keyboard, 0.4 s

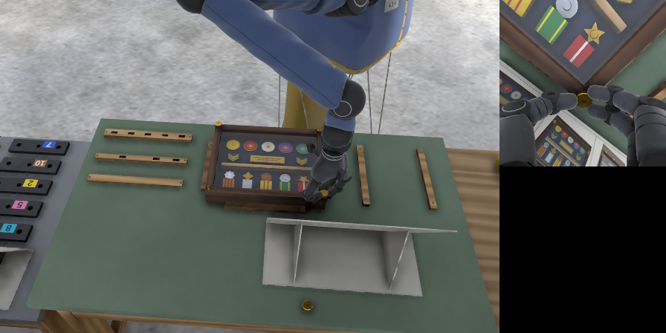R 224 1031 732, 1 100 0, 82 -1 58, 13, tips 0 -19 158, 15 16 159, -15 17 160. Base. Camera 1094, 1 78 63, 100 -1 0

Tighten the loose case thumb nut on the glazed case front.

> d1 w1 e41 x13
